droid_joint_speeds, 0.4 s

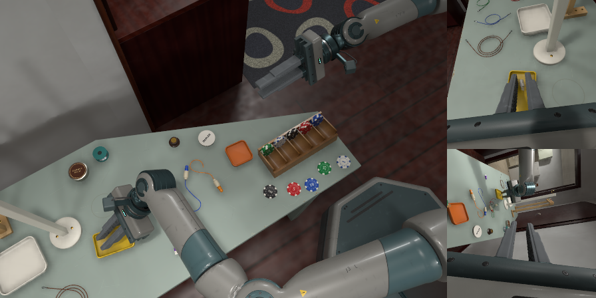R joints 83 1 -93 85 -34 7 -132, 564 376 214, -1 99 -12, 35 11 93, 22. L joints 60 82 -71 79 -138 79 96, 489 896 33, 1 71 -71, 100 -1 0, 17. Torso joints 607. Camera 218 704 1007, 31 -19 -93, -53 -85 0

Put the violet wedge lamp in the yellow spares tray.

[0.00, 0.00, 0.00, 0.00, 0.00, 0.00, 0.00, 0.83, 0.06, 0.30, 0.10, 0.12, 0.22, -0.52, -0.81, 0.77, 0.000]
